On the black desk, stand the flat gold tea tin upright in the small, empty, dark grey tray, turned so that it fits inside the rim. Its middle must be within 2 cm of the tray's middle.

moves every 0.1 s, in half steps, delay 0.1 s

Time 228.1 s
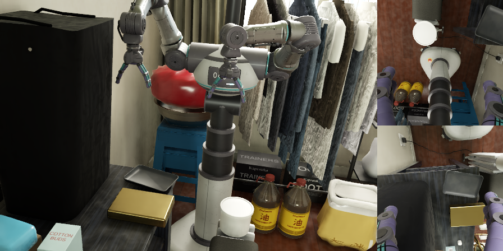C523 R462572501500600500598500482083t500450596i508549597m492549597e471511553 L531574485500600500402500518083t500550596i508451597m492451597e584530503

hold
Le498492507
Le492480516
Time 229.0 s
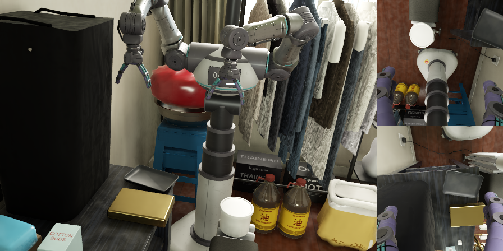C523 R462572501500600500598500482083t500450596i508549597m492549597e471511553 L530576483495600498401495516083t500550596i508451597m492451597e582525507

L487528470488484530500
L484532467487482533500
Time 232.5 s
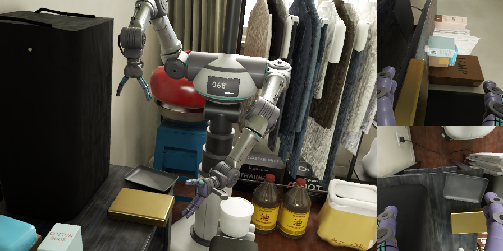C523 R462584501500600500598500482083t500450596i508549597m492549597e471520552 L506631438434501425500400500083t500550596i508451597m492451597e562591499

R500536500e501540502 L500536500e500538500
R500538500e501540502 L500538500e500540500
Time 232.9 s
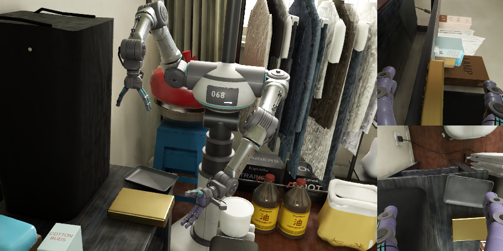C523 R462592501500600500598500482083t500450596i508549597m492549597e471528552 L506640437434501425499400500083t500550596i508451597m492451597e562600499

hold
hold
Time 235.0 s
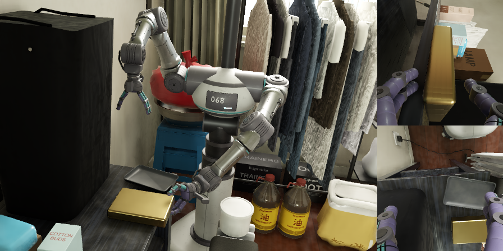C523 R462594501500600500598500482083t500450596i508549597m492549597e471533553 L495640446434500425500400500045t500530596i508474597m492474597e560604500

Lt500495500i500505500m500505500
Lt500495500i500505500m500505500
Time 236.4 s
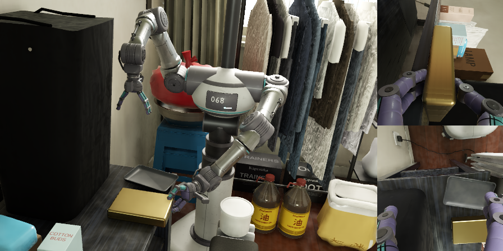C523 R462594501500600500598500482083t500450596i508549597m492549597e471533553 L495639446434500425500400500022t500516595i508483597m492483597e560604500

L503454500495512491500e531460481
L503452500493520485500e531452481
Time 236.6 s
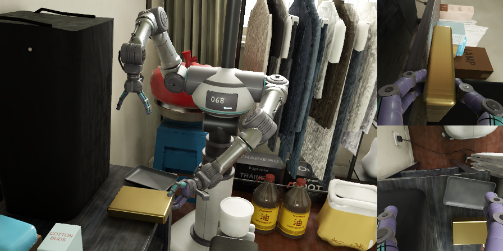C523 R462594501500600500598500482083t500450596i508549597m492549597e471533553 L495636446432502426497400500022t500516595i508483597m492483597e562601498

L504454502492526481500
L504458502493528478500
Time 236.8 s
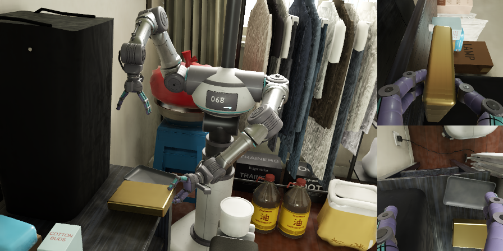C523 R462594501500600500598500482083t500450596i508549597m492549597e471533553 L495631446428504431492400503022t500516595i508483597m492483597e565595496

L502460503490528477500
L501464504488528479500
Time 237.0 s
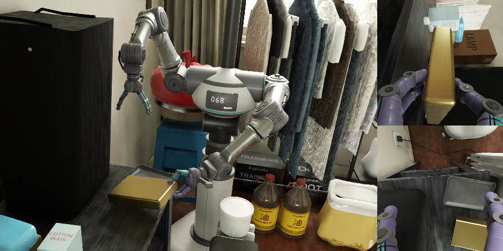C523 R462594501500600500598500482083t500450596i508549597m492549597e471533553 L495627446421508439484402507022t500516595i508483597m492483597e568590494

L501466504487528480500
L498468504487526480500
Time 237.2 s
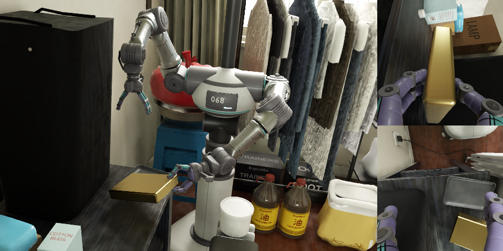C523 R462594501500600500598500482083t500450596i508549597m492549597e471533553 L495623447416513447477404513022t500516595i508483597m492483597e570585494

L497468505485526481500
L497470505484528482500
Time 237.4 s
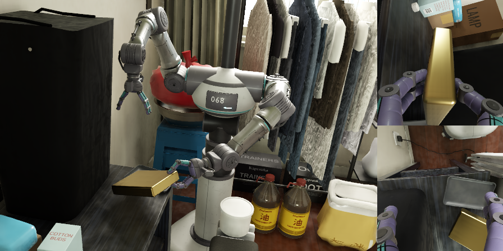C523 R462594501500600500598500482083t500450596i508549597m492549597e471533553 L495620448413517455471407521022t500516595i508483597m492483597e571582494

L495472507481528482500
L493472508479528483500
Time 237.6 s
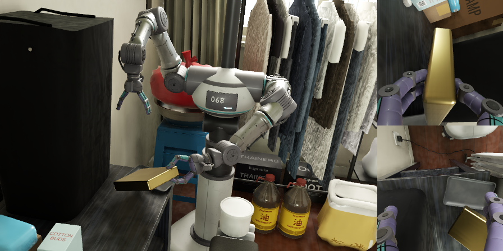C523 R462594501500600500598500482083t500450596i508549597m492549597e471533553 L495617448410520462468410529022t500516595i508483597m492483597e572580494

L493474511480528485500
L493474513482528486500
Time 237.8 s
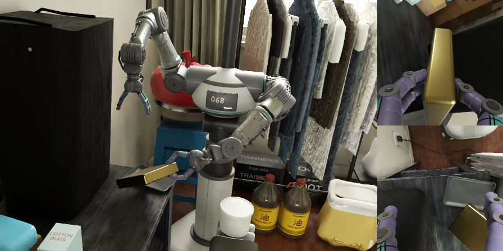C523 R462594501500600500598500482083t500450596i508549597m492549597e471533553 L494614449408524470465415540022t500516595i508483597m492483597e570577495

L493476513480528488500
L493478513479528486500
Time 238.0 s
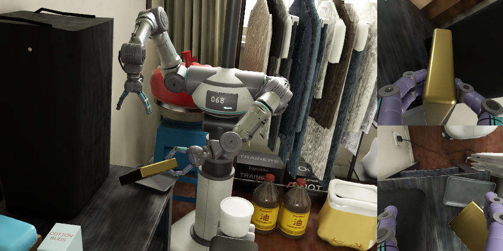C523 R462594501500600500598500482083t500450596i508549597m492549597e471533553 L493612450406527478465420549022t500516595i508483597m492483597e567574496

L491478515479528489500
L490478516478528492500
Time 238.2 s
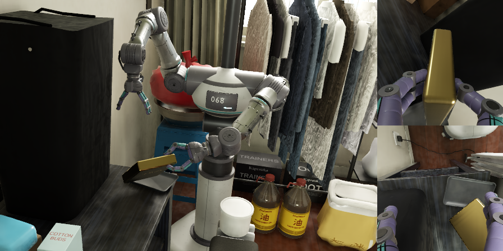C523 R462594501500600500598500482083t500450596i508549597m492549597e471533553 L492609452406530485467426559022t500516595i508483597m492483597e565573497

L491478517477528493500
L492480519475528494500
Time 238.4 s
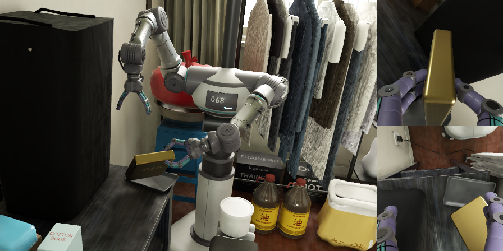C523 R462594501500600500598500482083t500450596i508549597m492549597e471533553 L491607454406533493471433568022t500516595i508483597m492483597e563572498

L492482519475526494500
L492484519476526496500
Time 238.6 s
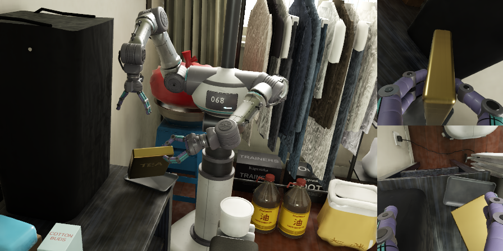C523 R462594501500600500598500482083t500450596i508549597m492549597e471533553 L490605456406535499477440577022t500516595i508483597m492483597e562572498

L493484521476528499500
L494486522476528499500
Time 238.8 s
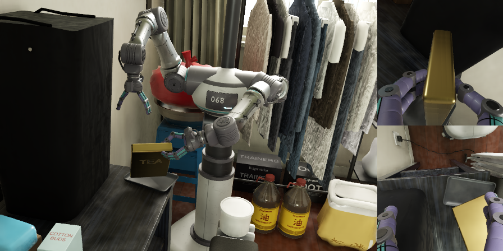C523 R462594501500600500598500482083t500450596i508549597m492549597e471533553 L489604458407537505484448584022t500516595i508483597m492483597e561571499

L493488523476528499500
L494490525476528501500
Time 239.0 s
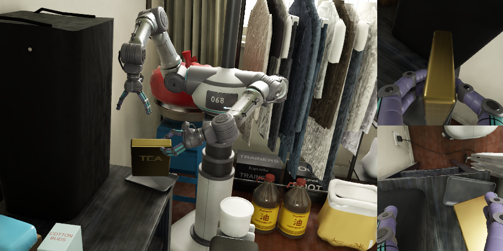C523 R462594501500600500598500482083t500450596i508549597m492549597e471533553 L489602460408538511493456589022t500516595i508483597m492483597e560572499

L496490524475528504500
L499492524475528504500
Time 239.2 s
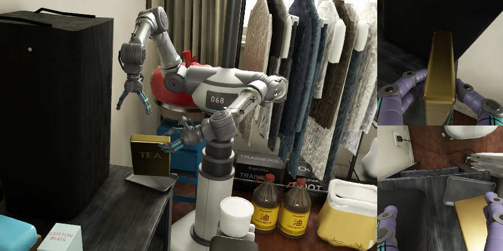C523 R462594501500600500598500482083t500450596i508549597m492549597e471533553 L488601463410540517502464593022t500516595i508483597m492483597e559572500

L499494524477528506500
L499494524478528507500
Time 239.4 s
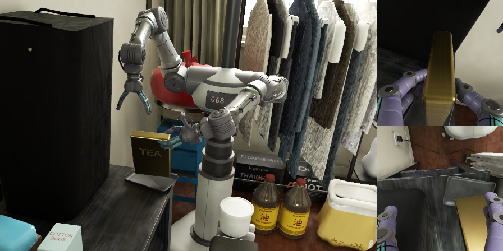C523 R462594501500600500598500482083t500450596i508549597m492549597e471533553 L488601466411540523513473596022t500516595i508483597m492483597e558572500

L500496526478528507500
L500498526478528507500
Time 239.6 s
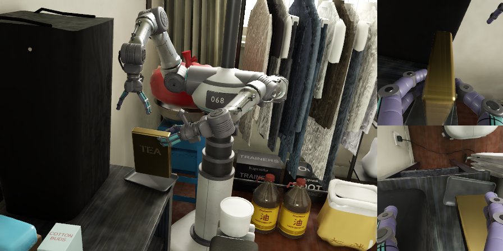C523 R462594501500600500598500482083t500450596i508549597m492549597e471533553 L488600468413540529523482596022t500516595i508483597m492483597e558573500

L500498523479526509500
L501500517485518507500
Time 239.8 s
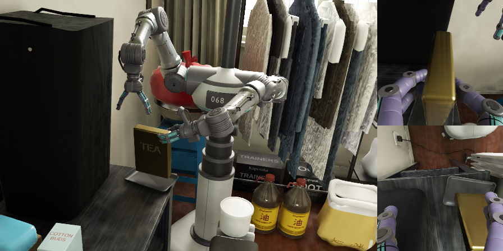C523 R462594501500600500598500482083t500450596i508549597m492549597e471533553 L488600471415540534533491594022t500516595i508483597m492483597e557573500

L501500512491512505500
hold
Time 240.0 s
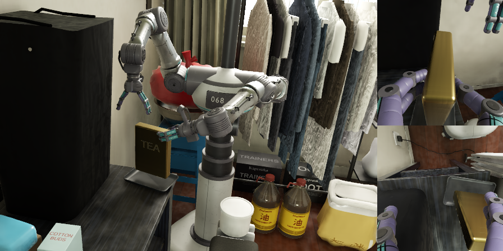C523 R462594501500600500598500482083t500450596i508549597m492549597e471533553 L488600473417540538540497591022t500516595i508483597m492483597e557573500

L501498502498502501500
Lt500469479i500530482m500530483
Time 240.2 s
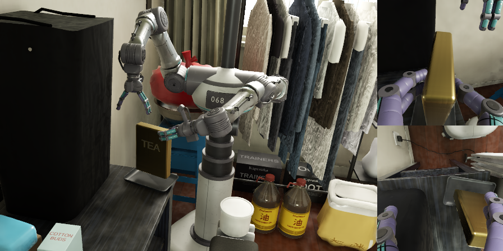C523 R462594501500600500598500482083t500450596i508549597m492549597e471533553 L488600474417540539543500590022t500516595i508483597m492483597e557573500

hold
L500500500
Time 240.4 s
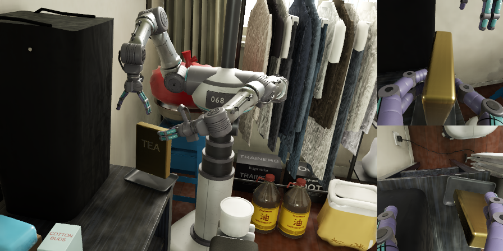C523 R462594501500600500598500482083t500450596i508549597m492549597e471533553 L488600474417540539543500590022t500516595i508483597m492483597e557573500

L500504500
L498510501
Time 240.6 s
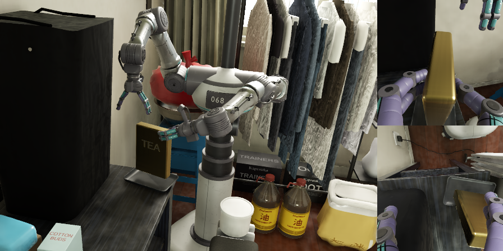C523 R462594501500600500598500482083t500450596i508549597m492549597e471533553 L488600474417540539543500590021t500516595i508484597m492484596e557573500

L498518501
L497524500
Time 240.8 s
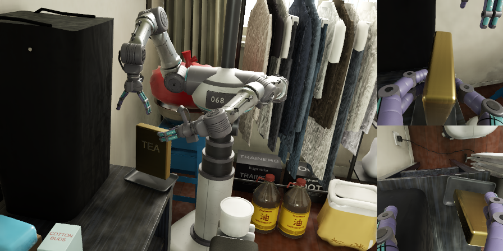C523 R462594501500600500598500482083t500450596i508549597m492549597e471533553 L488601474417540539543500590021t500516595i508484597m492484596e557574500

L497522500
L498516501
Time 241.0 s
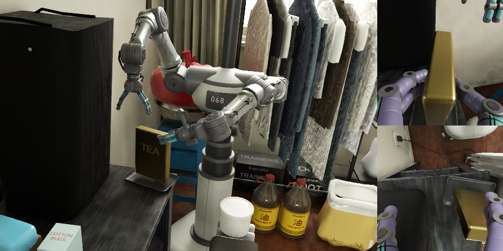C523 R462594501500600500598500482083t500450596i508549597m492549597e471533553 L488604474417540539543500590021t500516595i508484597m492484596e556576500

L501510502
L501506502
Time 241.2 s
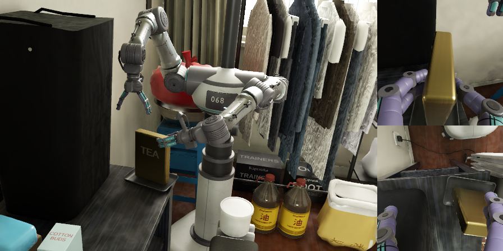C523 R462594501500600500598500482083t500450596i508549597m492549597e471533553 L487606474417540539543500590021t500516595i508484597m492484596e556577500

L500504500
hold
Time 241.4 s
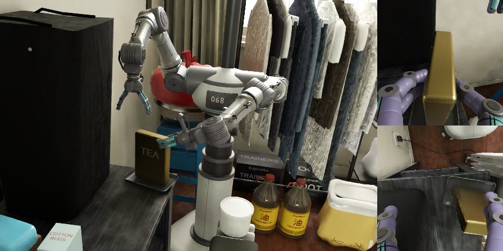C523 R462594501500600500598500482083t500450596i508549597m492549597e471533553 L487607474417540539543500590021t500516595i508484597m492484596e556577500

hold
hold
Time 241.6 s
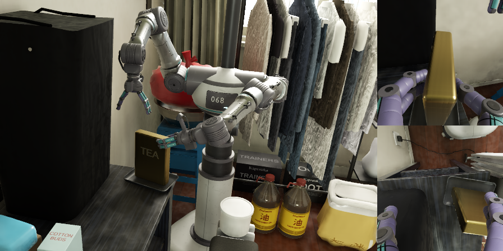C523 R462594501500600500598500482083t500450596i508549597m492549597e471533553 L487607474417540539543500590022t500517595i508484597m492484596e556577500

Lt500482492i500517494m500516494
Lt500499500i500501500m500501500
L502502499t500501500i500499500m500499500
hold
Li500499500m500499500
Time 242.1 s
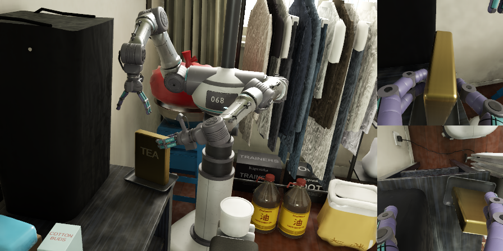C523 R462594501500600500598500482083t500450596i508549597m492549597e471533553 L487607474417540539543500590026t500519596i508482597m492482597e556577500

L501498502t500500499
L503492500t500504500i500495500m500495500
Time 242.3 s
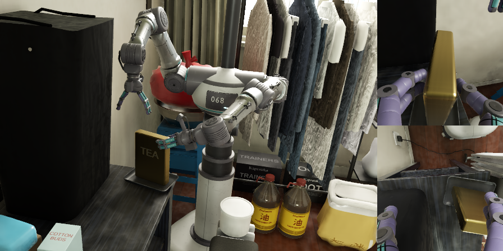C523 R462594501500600500598500482083t500450596i508549597m492549597e471533553 L487607474417540539543500590027t500519596i508482597m492482597e556578500

L508484497t500509500i500492500m500491500
L519470495t500512500i500489500m500489500
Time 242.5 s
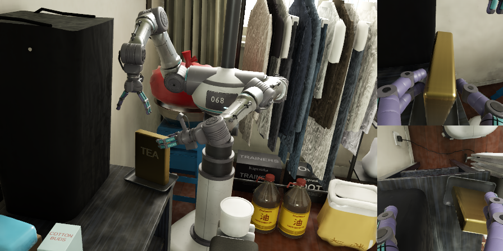C523 R462594501500600500598500482083t500450596i508549597m492549597e471533553 L488606474417540539543500590030t500521595i508480597m492480597e556577500

L532456498t500512500i500488500m500488500
L547448501t500512500i500488500m500488500
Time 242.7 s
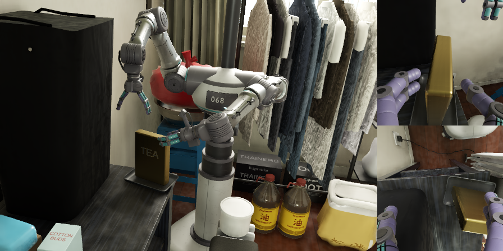C523 R462594501500600500598500482083t500450596i508549597m492549597e471533553 L490602473417540539543500590044t500528596i508474597m492473597e558574499

L555450502t500512501i500488500m500488500
L548460503t500512501i500488500m500488500
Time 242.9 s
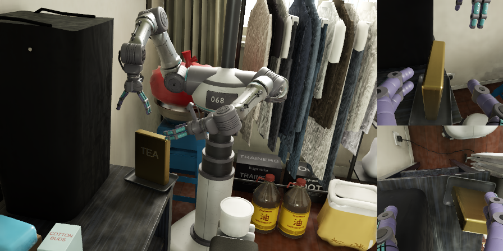C523 R462594501500600500598500482083t500450596i508549597m492549597e471533553 L496597473417540539543500590058t500535596i508467597m492466597e562568499

L532472503t500511500i500488499m500488500
L516486500t500509499i500490499m500490499
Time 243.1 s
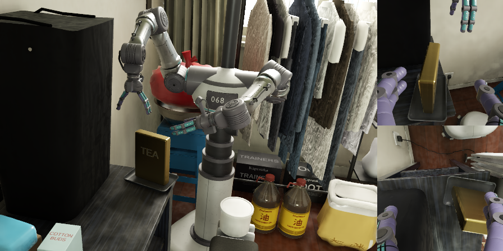C523 R462594501500600500598500482083t500450596i508549597m492549597e471533553 L500593473417540539543500590073t500543597i508459597m492459597e567563500

L506496501
Lt500503500m500497500
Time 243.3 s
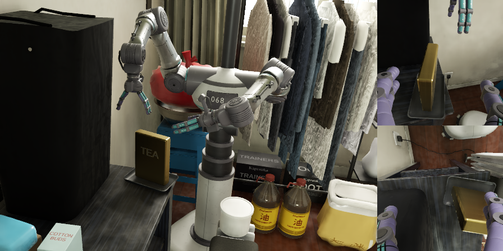C523 R462594501500600500598500482083t500450596i508549597m492549597e471533553 L502592473417540539543500590083t500548596i508453597m492452597e568561500

hold
hold
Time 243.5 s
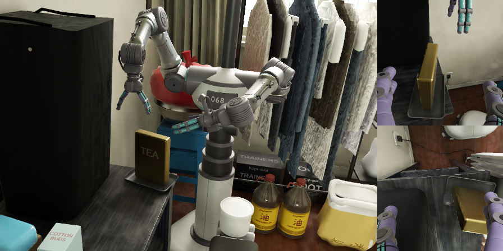C523 R462594501500600500598500482083t500450596i508549597m492549597e471533553 L502592473417540539543500590083t500550596i508451596m492450596e569561500

hold
hold
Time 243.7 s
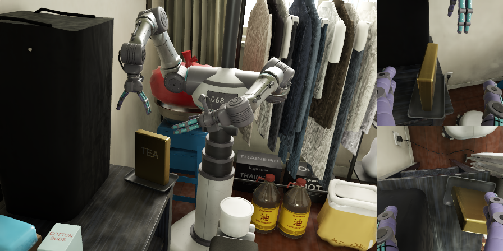C523 R462594501500600500598500482083t500450596i508549597m492549597e471533553 L502592473417540539543500590083t500550596i508451596m492450597e569561500

hold
hold
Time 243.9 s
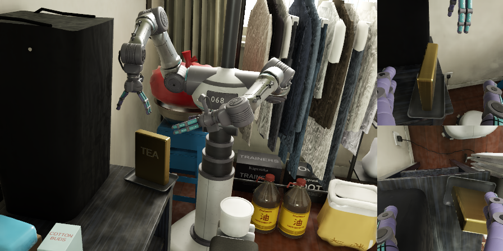C523 R462594501500600500598500482083t500450596i508549597m492549597e471533553 L502592473417540539543500590083t500550596i508451596m492450597e569561500

hold
hold
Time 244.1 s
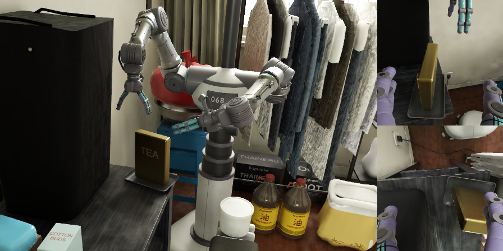C523 R462594501500600500598500482083t500450596i508549597m492549597e471533553 L502592473417540539543500590083t500550596i508451596m492450597e569561500

hold
hold
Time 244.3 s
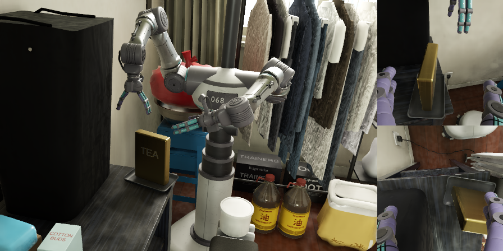C523 R462594501500600500598500482083t500450596i508549597m492549597e471533553 L502592473417540539543500590083t500550596i508451596m492450597e569561500

done
